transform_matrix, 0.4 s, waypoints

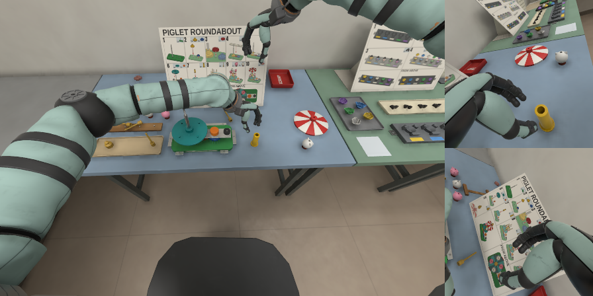R 635 -82 284, 0 1 -100, 80 60 0, 41, tips 12 12 104, 20 66 105, 5 66 105. L 542 -98 86, -28 -26 -92, -70 71 1, 34, tips 13 -16 104, 20 -62 106, 5 -62 105. Base. Head 1 46. Camera 172 0 516, 54 1 -84, 2 -100 0
right matrix: -0.597 0.802 -0.002 0.635 0.802 0.597 0.009 -0.082 0.009 0.004 -1.000 0.284; gripper: 0.041; thumb: 0.012 0.012 0.104; index: 0.020 0.066 0.105; middle: 0.005 0.066 0.105
left matrix: -0.653 -0.704 -0.280 0.542 -0.653 0.710 -0.262 -0.098 0.383 0.012 -0.924 0.086; gripper: 0.034; thumb: 0.013 -0.016 0.104; index: 0.020 -0.062 0.106; middle: 0.005 -0.062 0.105
base: 0.000 0.000 0.000
head: 0.017 0.803

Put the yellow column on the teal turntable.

right matrix: -0.603 0.798 0.000 0.638 0.798 0.603 0.006 -0.085 0.005 0.003 -1.000 0.290; gripper: 0.042; middle: 0.005 0.067 0.105
left matrix: -0.653 -0.706 -0.274 0.543 -0.652 0.708 -0.270 -0.101 0.385 0.002 -0.923 0.084; index: 0.020 -0.061 0.106
base: 0.000 0.001 0.000
